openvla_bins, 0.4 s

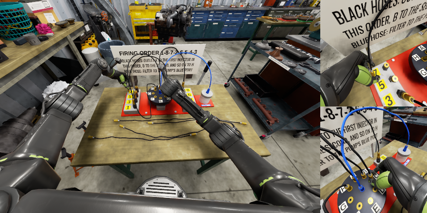R 50 -108 670, -37 13 92, 84 -39 39, 2, tips 15 35 124, 17 58 126, 6 45 62, -10 43 56, -22 42 51. L -214 -140 740, 44 74 51, -7 59 -80, 19, tips 15 -24 125, 15 -72 126, 6 -43 75, -10 -41 66, -22 -40 59. Base. Head 3 49. Camera 570, 0 -65 -76

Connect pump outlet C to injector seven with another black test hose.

128 128 128 128 128 128 0 128 128 128 128 128 128 128 128 128 128 128 128 128 128 128 124 138 135 129 119 136 50 128 128 128 128 129 128 128 128 128 128 128 128 128 129 129 128 128 128 128 128
